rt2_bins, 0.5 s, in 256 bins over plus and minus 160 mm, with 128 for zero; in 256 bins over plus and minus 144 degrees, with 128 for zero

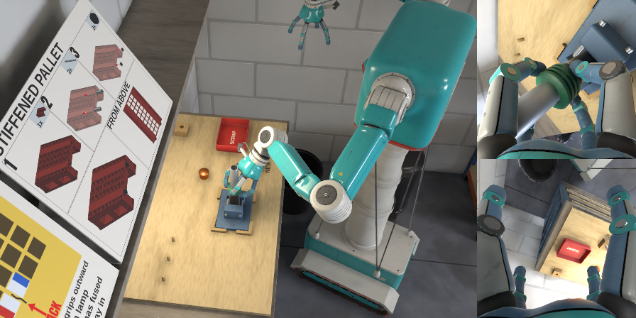R 390 -46 360, 0 0 -100, 0 100 0, 126, tips 0 -73 123, 72 0 123, 0 72 123, -72 0 123. L 370 532 138, 35 52 -78, 28 -85 -45, 37, tips 0 28 122, 25 0 122, 0 -22 121, -26 0 122. Base. Camera -129 1388 1388, 33 -58 -74, -87 -49 0

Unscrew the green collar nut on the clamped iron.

0 128 128 128 128 128 128 0 128 128 128 128 128 128 128 128 128 128 128 128 131 126 128 128 128 171 209 128 128 128 128 129 127 128 128 128 128 129 128 128 128 128
